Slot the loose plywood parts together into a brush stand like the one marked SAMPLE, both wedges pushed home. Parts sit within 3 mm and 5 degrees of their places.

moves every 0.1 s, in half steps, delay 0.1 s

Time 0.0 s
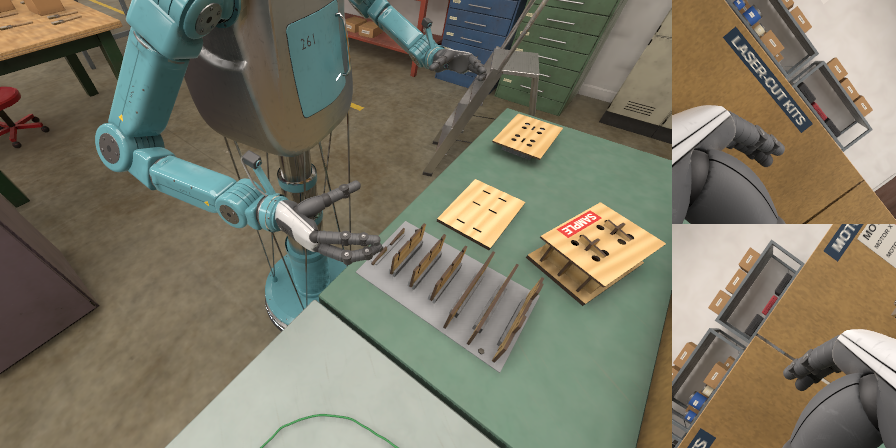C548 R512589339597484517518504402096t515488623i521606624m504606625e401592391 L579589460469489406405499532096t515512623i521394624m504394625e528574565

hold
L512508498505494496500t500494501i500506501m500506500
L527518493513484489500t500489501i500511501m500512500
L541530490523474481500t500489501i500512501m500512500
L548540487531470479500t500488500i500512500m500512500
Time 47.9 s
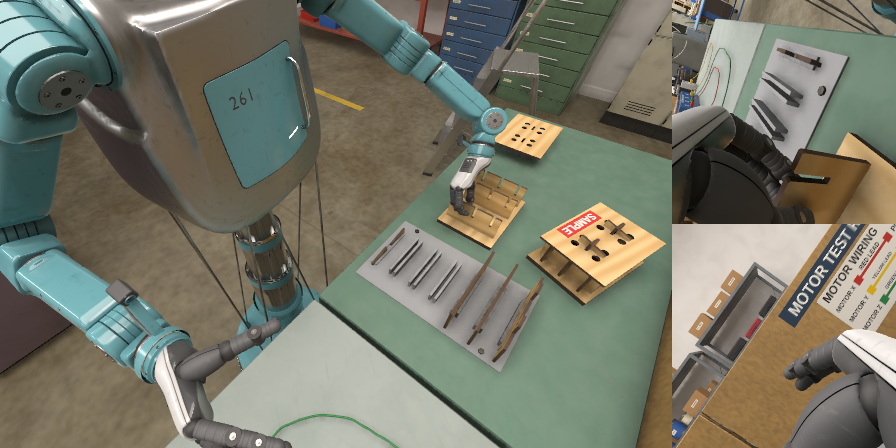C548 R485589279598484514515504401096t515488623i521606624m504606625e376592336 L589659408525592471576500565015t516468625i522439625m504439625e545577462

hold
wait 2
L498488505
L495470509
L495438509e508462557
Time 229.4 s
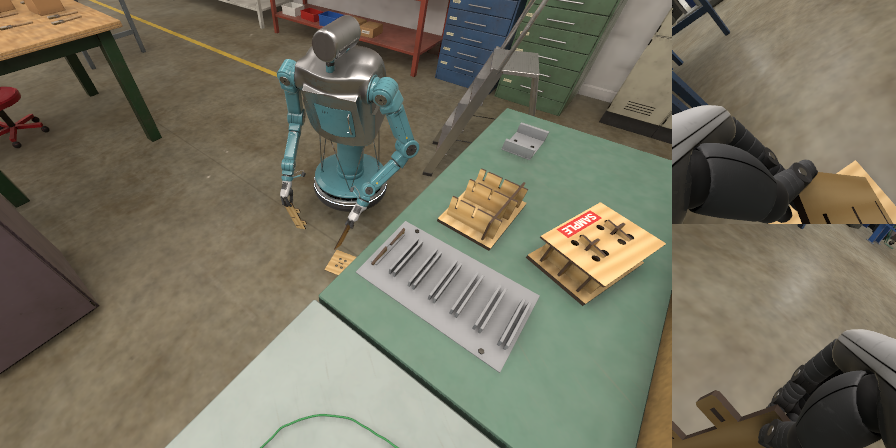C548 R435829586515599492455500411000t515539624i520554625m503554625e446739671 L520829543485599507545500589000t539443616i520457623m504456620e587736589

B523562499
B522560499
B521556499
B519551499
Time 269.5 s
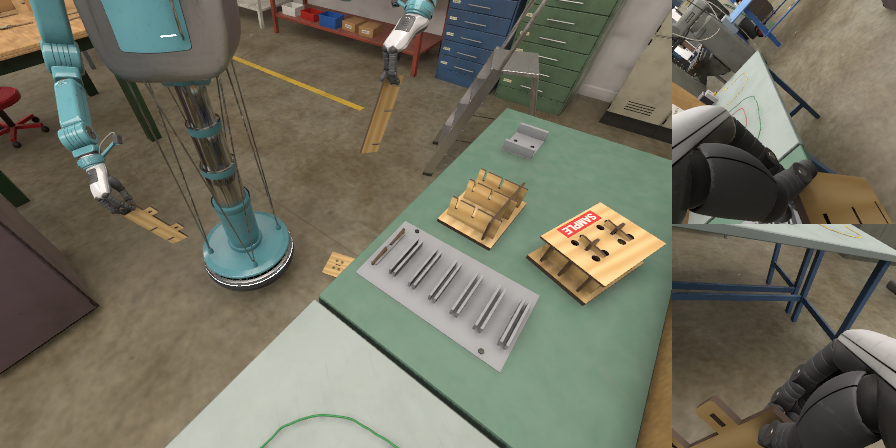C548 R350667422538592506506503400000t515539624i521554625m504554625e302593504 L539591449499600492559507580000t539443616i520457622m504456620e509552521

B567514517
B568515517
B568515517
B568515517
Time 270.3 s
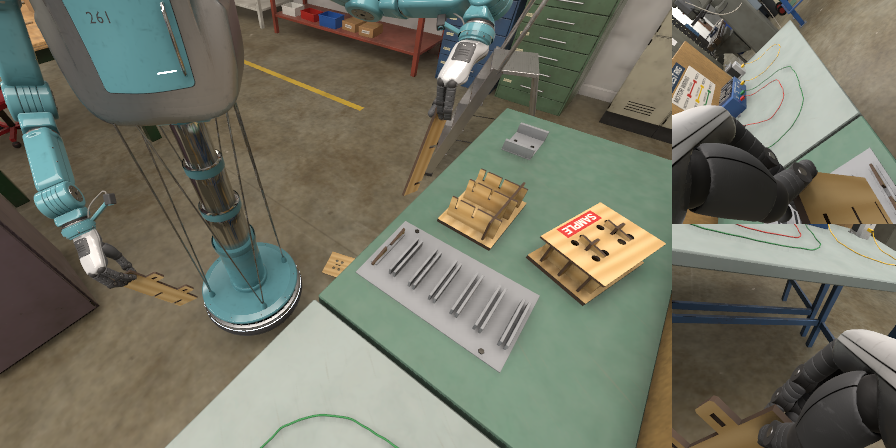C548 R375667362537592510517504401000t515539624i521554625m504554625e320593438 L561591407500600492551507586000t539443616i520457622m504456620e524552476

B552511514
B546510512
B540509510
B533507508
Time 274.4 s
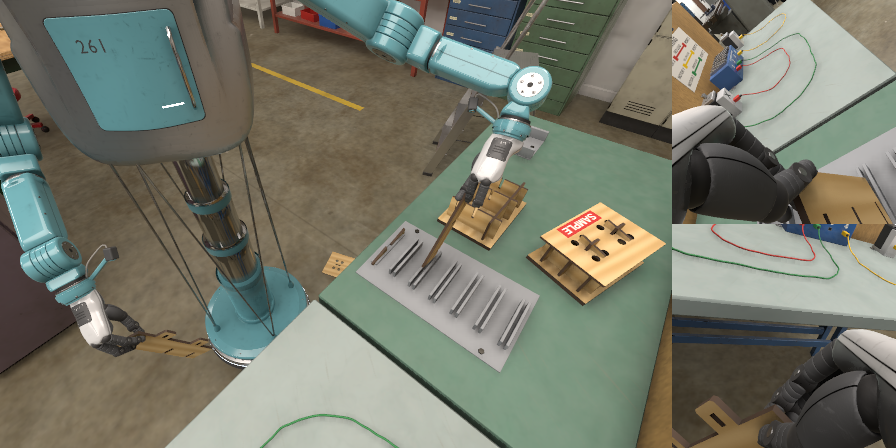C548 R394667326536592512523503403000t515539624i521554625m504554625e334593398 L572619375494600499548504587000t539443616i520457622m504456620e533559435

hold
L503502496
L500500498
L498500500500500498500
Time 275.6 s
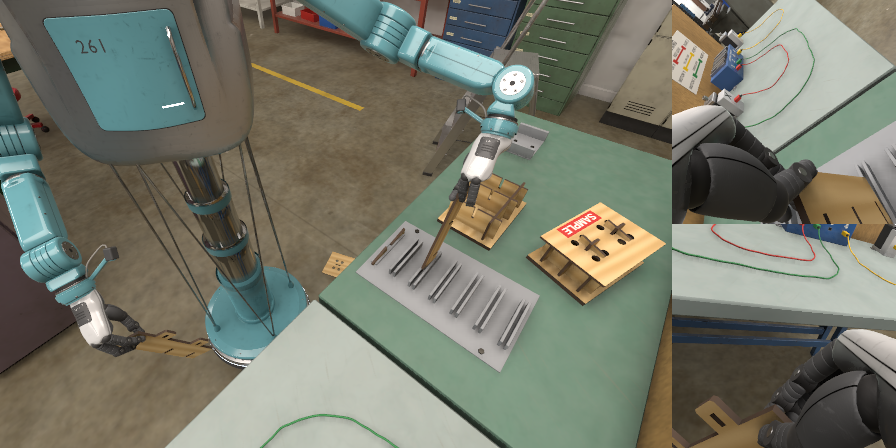C548 R394667326536592512523503403000t515539624i521554625m504554625e334593398 L569620377501600496549503587000t539443616i520457622m504456620e531562442

hold
hold
L495502495502500498500
L489504492503500494500
L486506489505500493500
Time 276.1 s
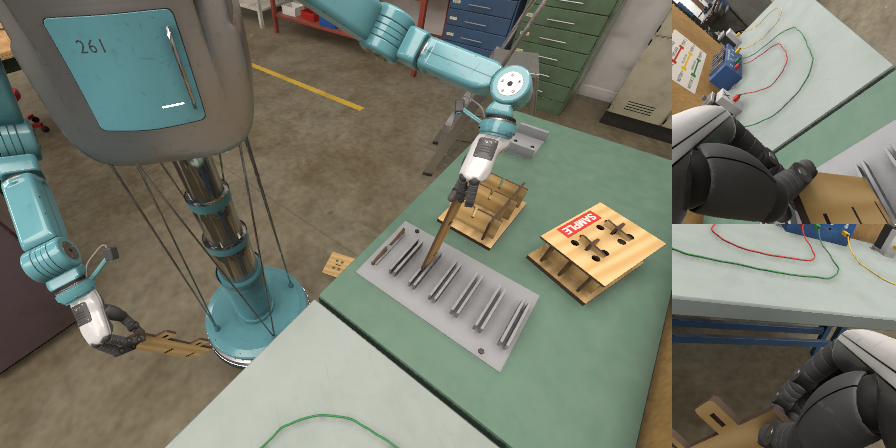C548 R394667326536592512523503403000t515539624i521554625m504554625e334593398 L568621376502600497549502587000t539443616i520457622m504456620e531562443

L484506487507500493500e501496506
L484506485507498493500
L484506485508498491500
L482506485506500491500
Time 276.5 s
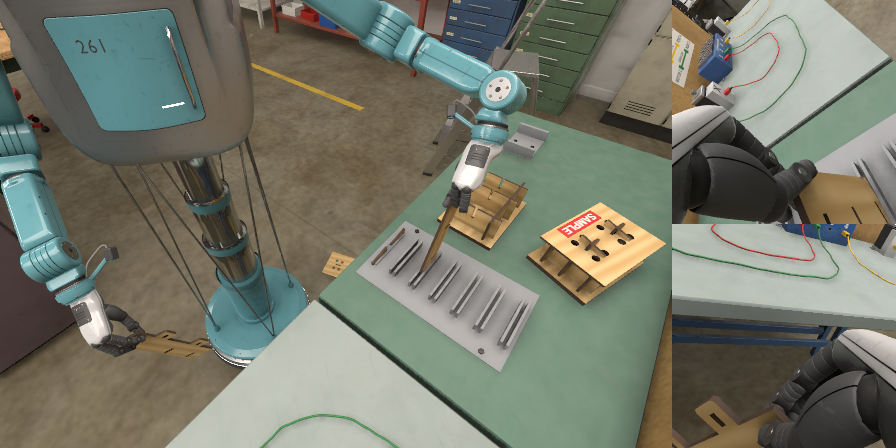C548 R394667326536592512523503403000t515539624i521554625m504554625e334593398 L565622373508600502548494588000t539443616i520457622m504456620e530562444

L484504485505500493500
L484504485507500493500
L485504483507500493500
L485504481509500493500
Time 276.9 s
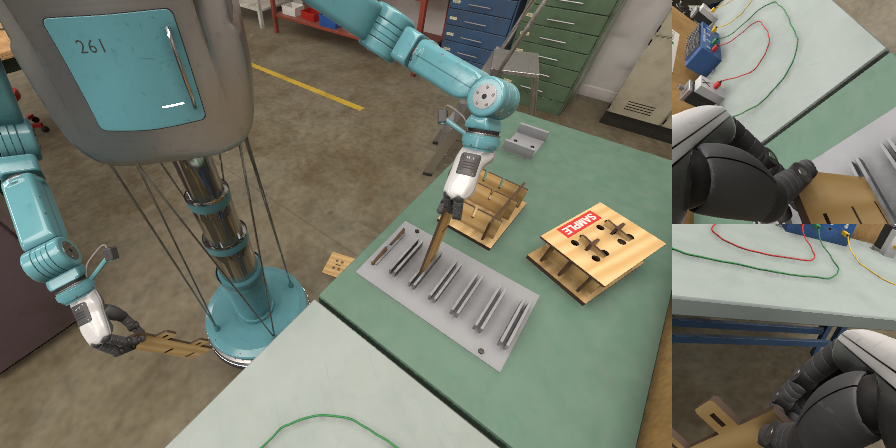C548 R394667326536592512523503403000t515539624i521554625m504554625e334593398 L562623370513599507547487587000t539443616i520457622m504456620e530562444

L487504483509500493500
L487504483508500491500
L485504483507500493500
L486504485507500493500
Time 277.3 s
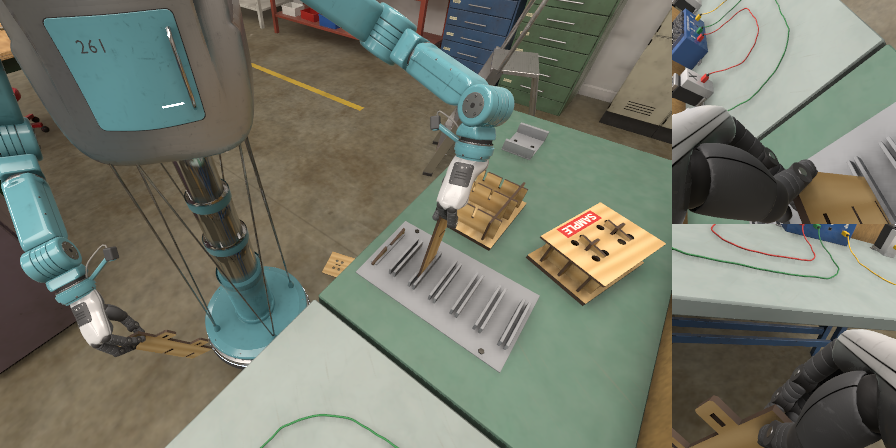C548 R394667326536592512523503403000t515539624i521554625m504554625e334593398 L559624367519597513546479586000t539443616i520457622m504456620e531562442

L488506488507500495500
L490506488505500495500
L492506490505500495500
L493504493505500497500
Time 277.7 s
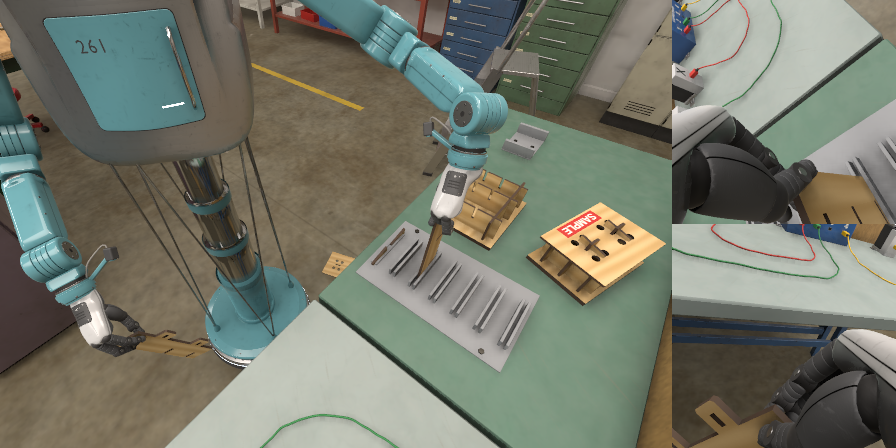C548 R394667326536592512523503403000t515539624i521554625m504554625e334593398 L557625364523596518545473585000t539443616i520457622m504456620e531562439

L493504493504500499500
L497502495502500498500
hold
hold
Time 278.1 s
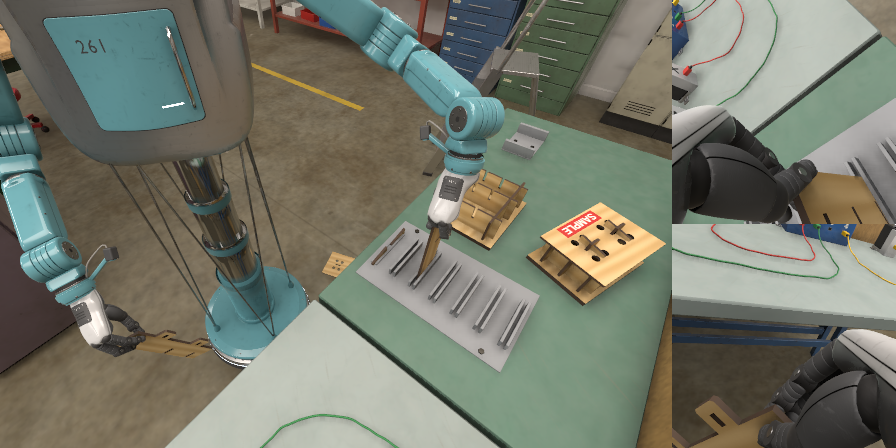C548 R394667326536592512523503403000t515539624i521554625m504554625e334593398 L556626363524595520545470584000t539443616i520457622m504456620e531563437

L497500504496490497500t485485493i499516491
L495502505495478493500t483493498i500507496m500495502
L495502505493468491500t479514506i501490502m500485505
L497504506493464491500t479526508i501481503m500481505
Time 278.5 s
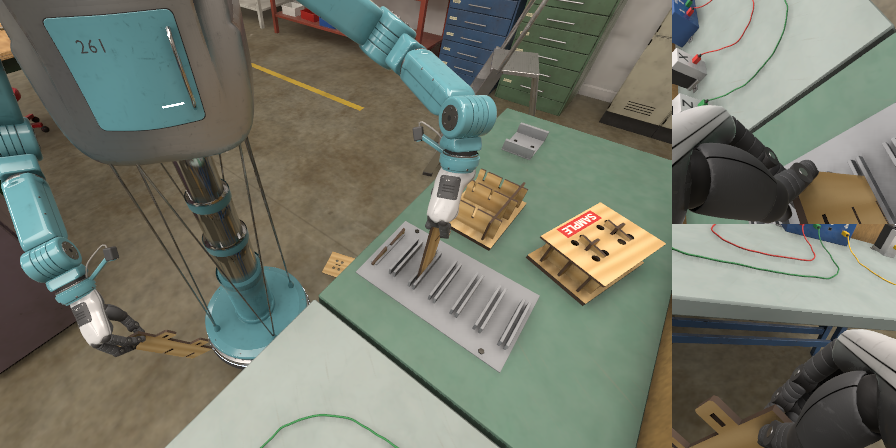C548 R394667326536592512523503403000t515539624i521554625m504554625e334593398 L556626364525594521535471589000t539445616i521456623m504453621e530563439

L497504508493462491500t477529508i502477503m500483503
L495504507492462490500t478525504i500479501m500490501
L495502505492462490500t484517500i500487499
L495500503492464490500t489509499
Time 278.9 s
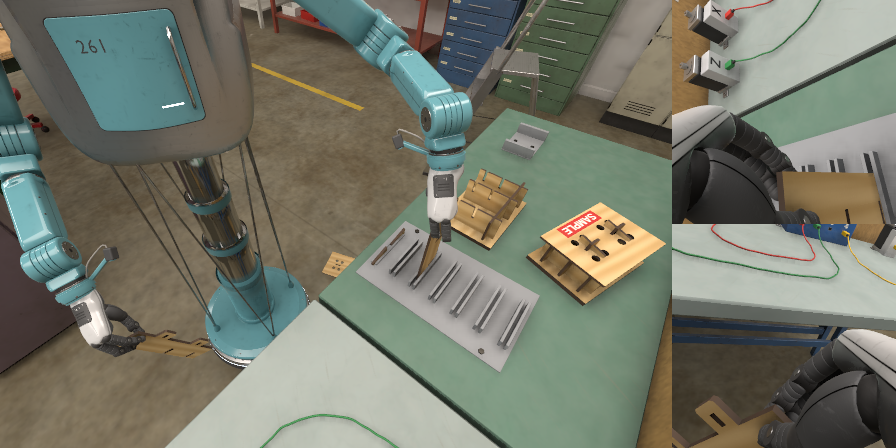C548 R394667326536592512523503403000t515539624i521554625m504554625e334593398 L555626365526594522507475597028t516476624i521431625m504434625e528566445

L497500504492464490500t499498500i500501500
L497502504492464490500t504493501i500505501
L498502502493462491500t505493501
L498500500493462491500t503496500i500503500
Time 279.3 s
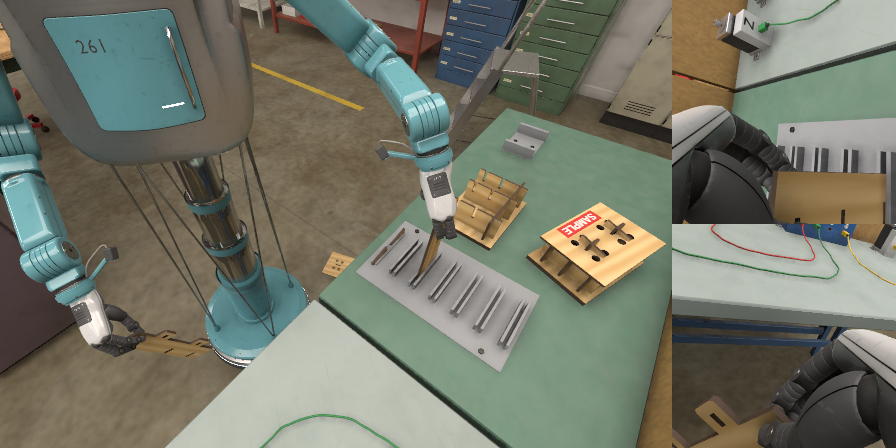C548 R394667326536592512523503403000t515539624i521554625m504554625e334593398 L554627366526594524480481596030t513476624i521430625m504433625e522571447

L500500498492464490500
L500500500492464490500
L500500500493464491500
L500500500494464489500
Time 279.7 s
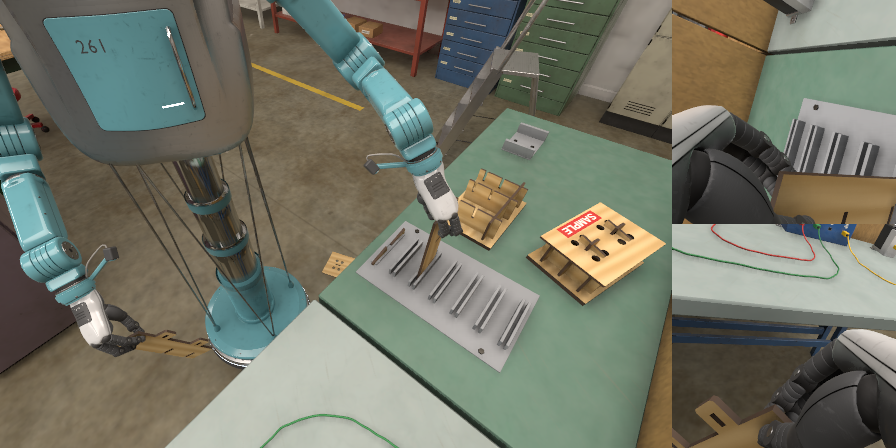C548 R394667326536592512523503403000t515539624i521554625m504554625e334593398 L554626366525593526453489588026t515474624i521433625m504433625e516577446

L500500498492462488500
L498500498492464490500
L498500500493468491500
L500500500495476493500
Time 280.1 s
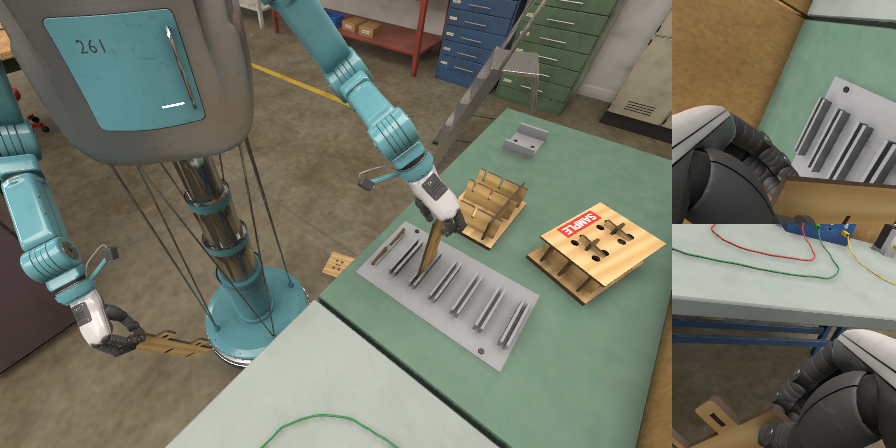C548 R394667326536592512523503403000t515539624i521554625m504554625e334593398 L554626366525593527433496574026t515474624i521433625m504433625e510583442

L500500500499486496500
hold
hold
Lt501498500i500502500m500502500
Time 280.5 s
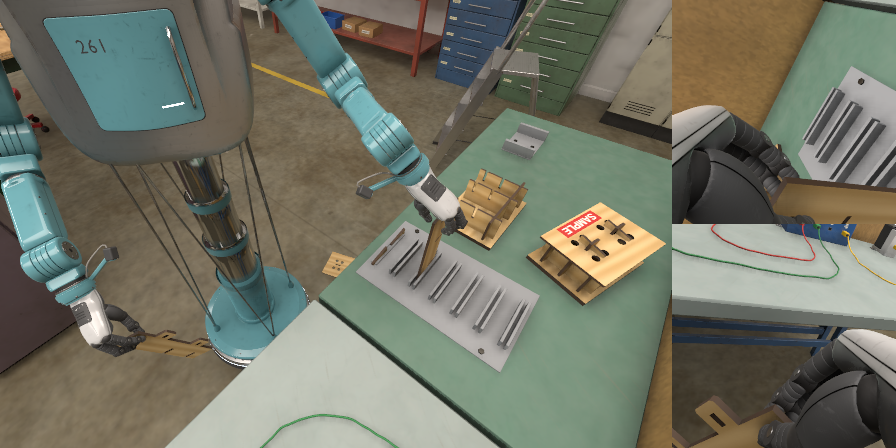C548 R394667326536592512523503403000t515539624i521554625m504554625e334593398 L554626366525593528425500566026t515474624i521433625m504433625e507585439

Lt501496500i500504500m500505500
Li500504500
Lt500496500i500504500m500505500
Lt500496500i500504500m500505500
Lt500496500i500504500m500505500
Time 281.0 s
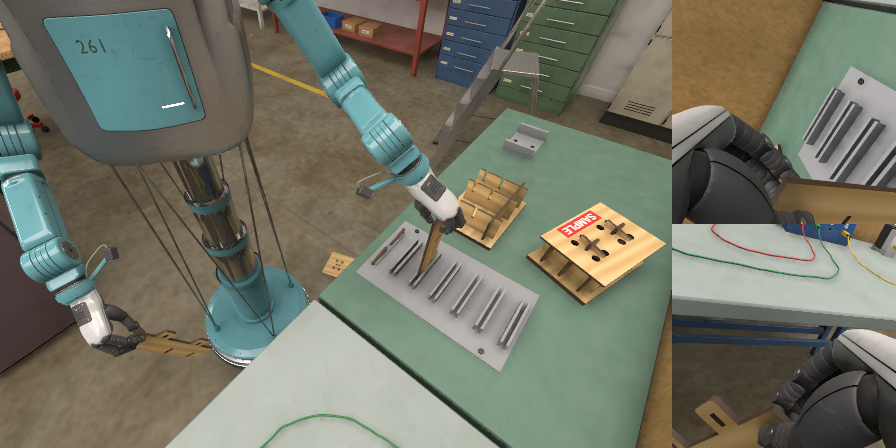C548 R394667326536592512523503403000t515539624i521554625m504554625e334593398 L554626366525593528425500566017t515470624i521437625m504438625e507585439

Lt500496500i500505500m500505500
Lt500496500i500505500m500505500
Lt500496500i500505500m500505500
Lt500496500i500505500m500505500
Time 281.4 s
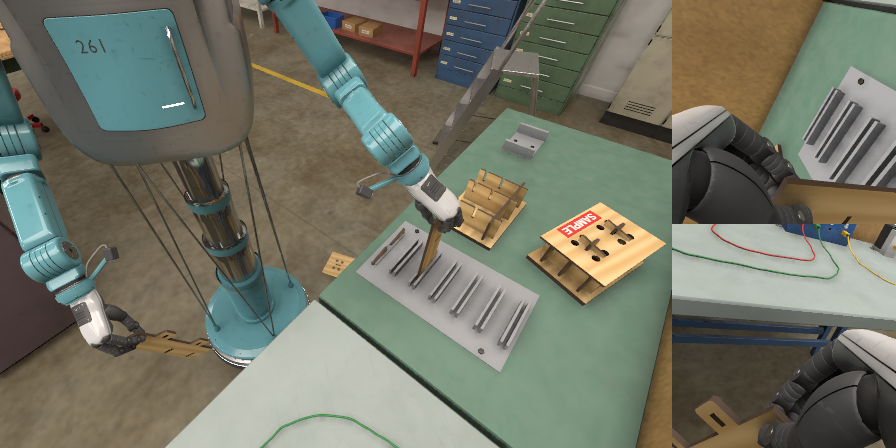C548 R394667326536592512523503403000t515539624i521554625m504554625e334593398 L554626366525593528425500566007t515465624i521442625m504444625e507585439

Lt500501500i500505500m500500499
Lt500497499i500501499m500502499
Lt501488496i500505497m500504498
Lt502480493i499509496m500506498
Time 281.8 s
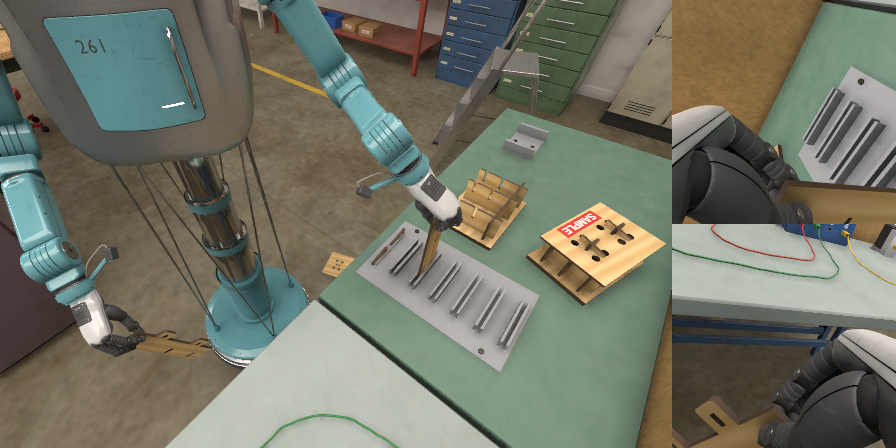C548 R394667326536592512523503403000t515539624i521554625m504554625e334593398 L554626366525593528425500566004t515465625i521446626m504446625e507585439

Lt502478491i499512495m501507496
Lt502480492m501508496
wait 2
L500494500
L500486500
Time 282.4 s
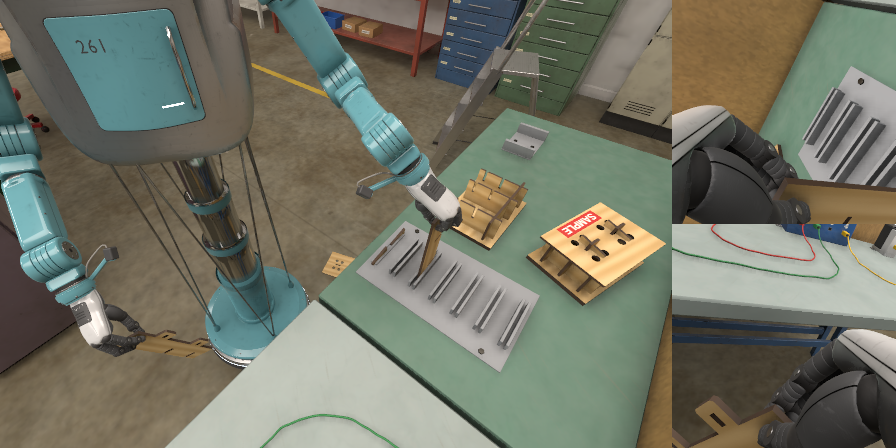C548 R394667326536592512523503403000t515539624i521554625m504554625e334593398 L554626366525593528425500566001t516462624i521447625m504447625e507585440

L500478500
L500472500
L500466500
L498462502497500504500
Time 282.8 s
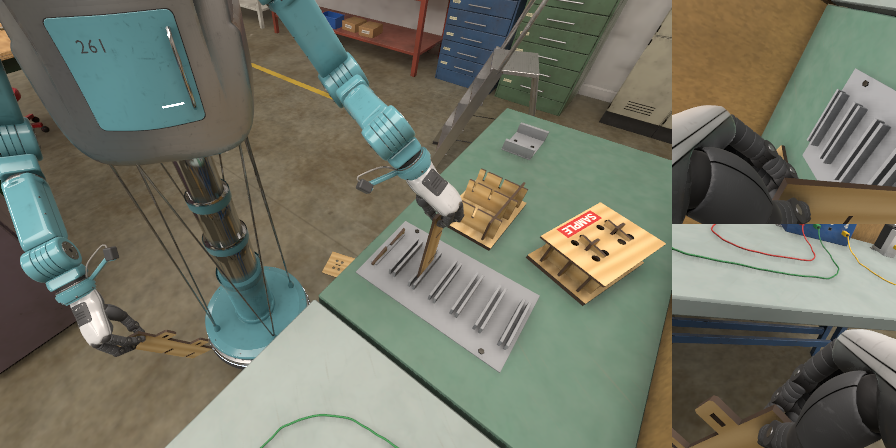C548 R394667326536592512523503403000t515539624i521554625m504554625e334593398 L554622366525593528425500566001t516462624i521447625m504447625e508584439

L497450506493500507500
L498438510490500510500
L496432511488500512500
L496432511487502514500
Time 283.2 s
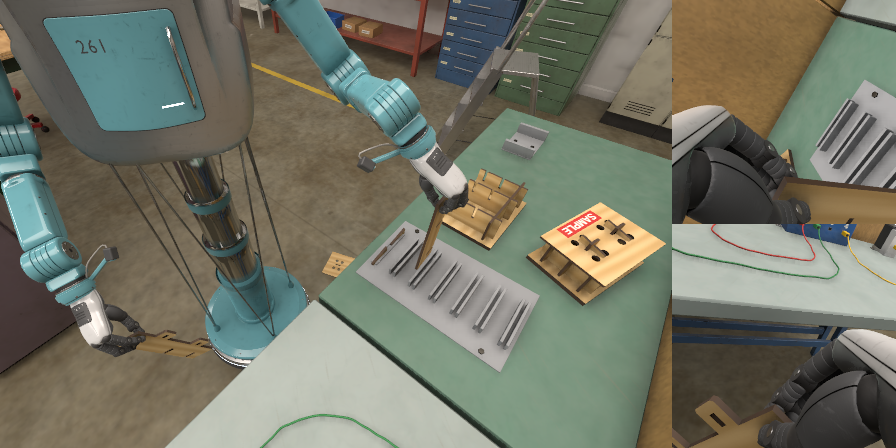C548 R394667326536592512523503403000t515539624i521554625m504554625e334593398 L553612367521595524425500566000t516462624i521447625m504447625e510583441

L496434511488502512500
L496436510488500512500
L499450508490500508500
L499466506495500507500
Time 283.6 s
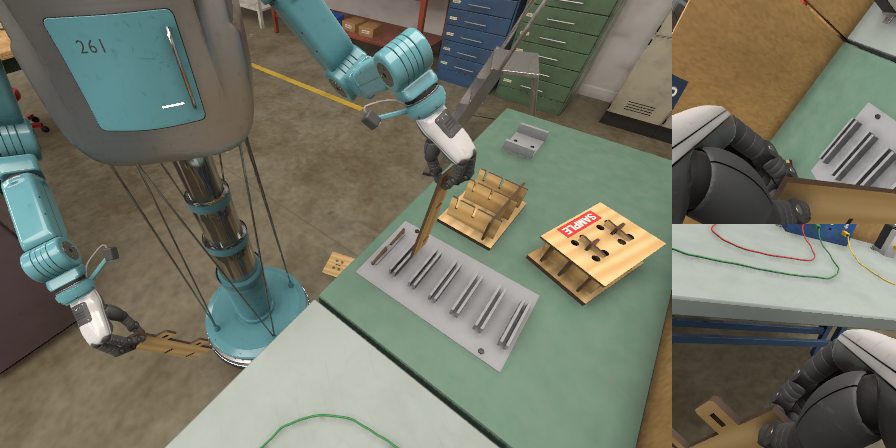C548 R394667326536592512523503403000t515539624i521554625m504554625e334593398 L552600368513598515426500567000t516462624i521447625m504447625e512582442

L499484504497500504500
L500494500
hold
hold
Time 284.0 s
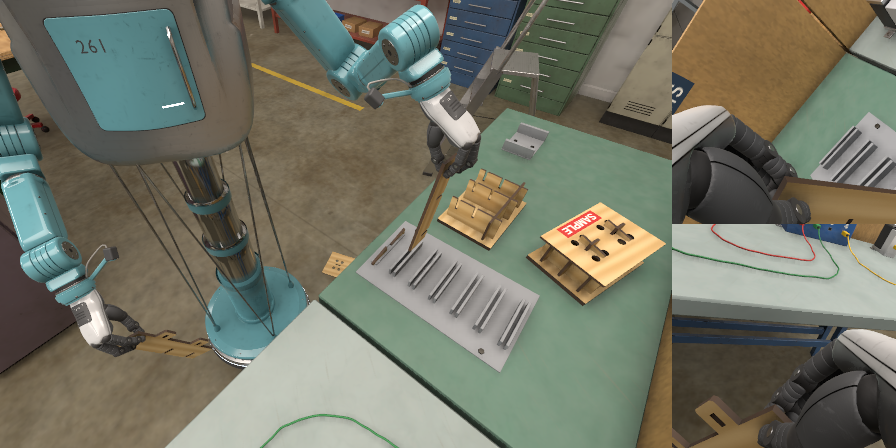C548 R394667326536592512523503403000t515539624i521554625m504554625e334593398 L552593369509599511426500567000t516462624i521447625m504447625e513581441

hold
B497499499
B490498498
B482496496
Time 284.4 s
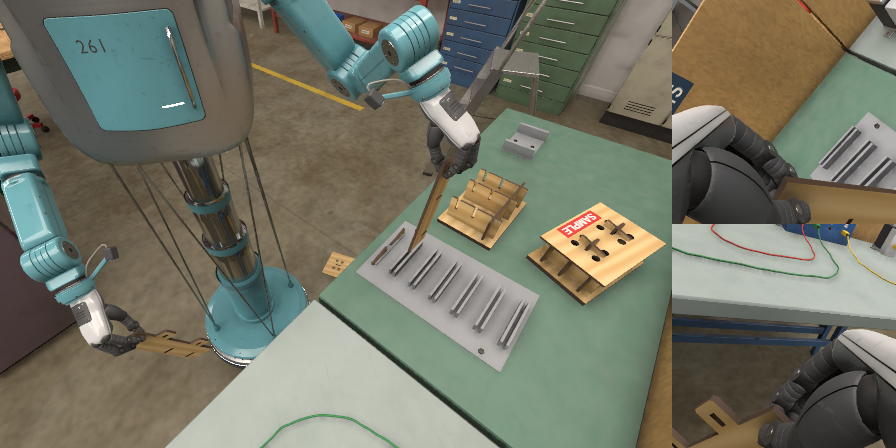C548 R394668326536592512523504403000t515539624i521554625m504554625e333593399 L552594369509599511426499567000t516462624i521447625m504447625e512581441

B474493494
Lm500509496 B466491492
B459490491
B453489489
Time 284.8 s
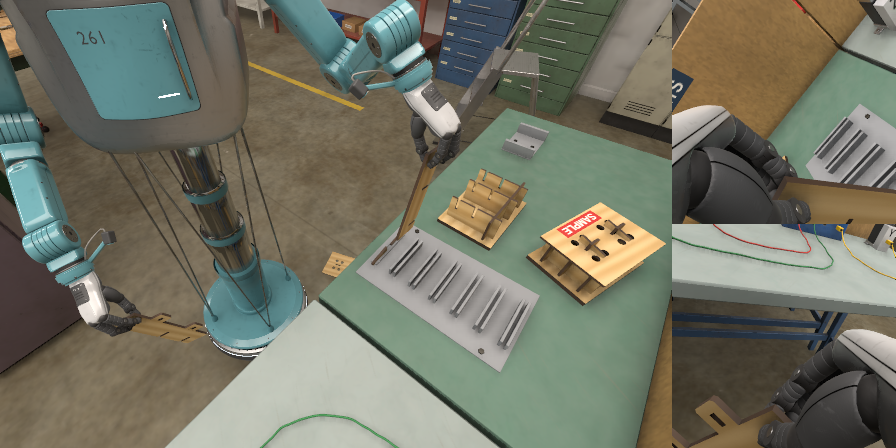C548 R386667339537592511521504402000t515539624i521554625m504554625e328593410 L545594378510599511427499569000t516462624i521447625m504447625e508581450

B447488488
B443487487
B439485486
B436484485
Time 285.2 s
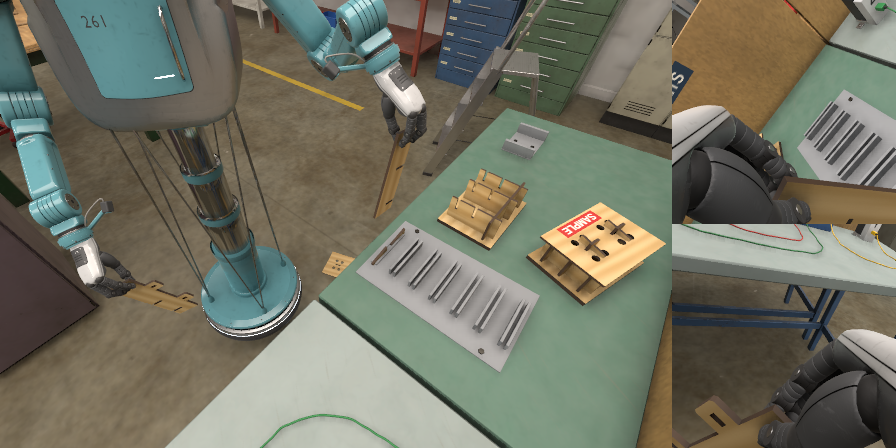C548 R374667362537592510517503402000t515539624i521554625m504554625e319593435 L534594396510599511430499571000t516462624i521446625m503447625e500581468

B433484485
B432485485
B432485484
B433484484
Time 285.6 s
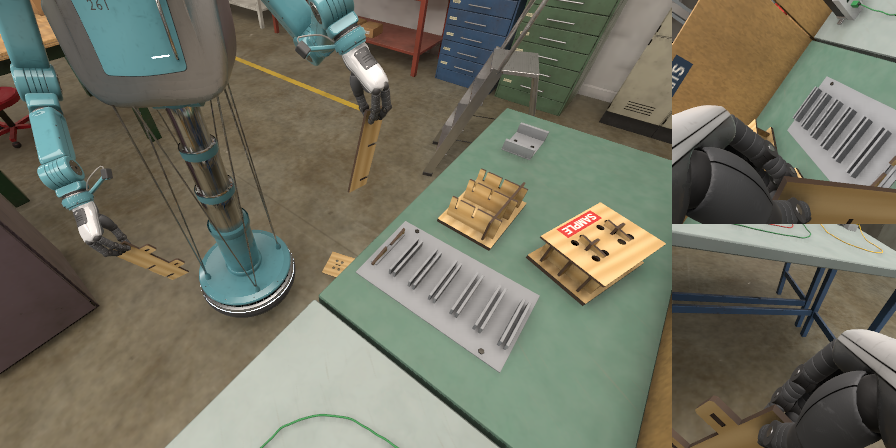C548 R360667388537592508513503401000t515539624i521554625m504554625e308593466 L522593415511599510433499574000t516462624i521447625m503447625e490581491

B435484485
B438485486
L500500500 B441486487
B446487488
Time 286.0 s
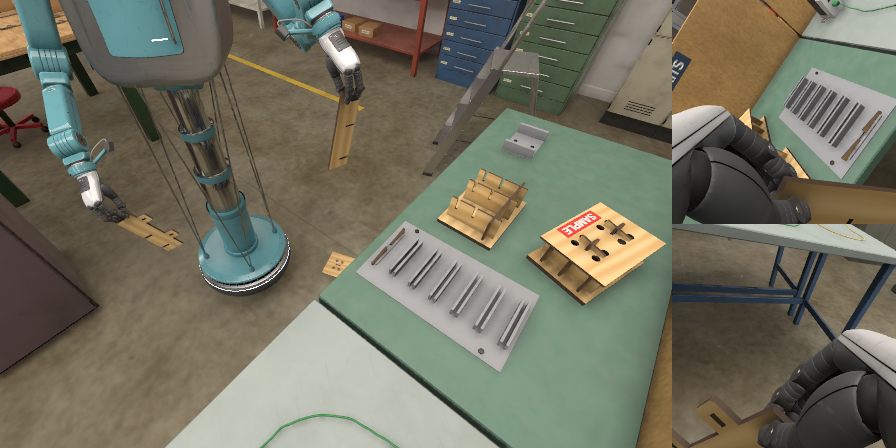C548 R345667421538592506508503400000t515539624i521554625m504554625e298593498 L508593440511599510437500578000t516462624i521447625m503447625e481581514

B451489489
B457490490
B464491491
B472493493
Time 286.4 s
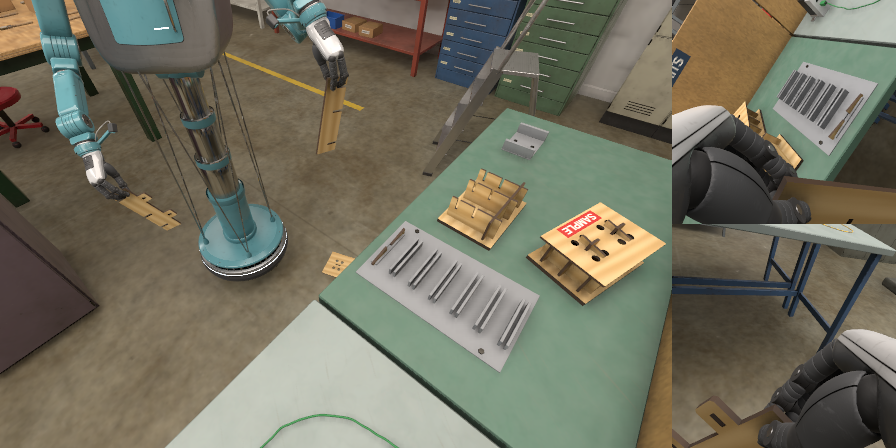C548 R337667443538592505505503400000t515539624i521554625m504554625e292593523 L500593457511599509440500580000t516462624i521447625m503447625e475581533

B480495495
B487497497
Lt501481493m501509495
B496502499
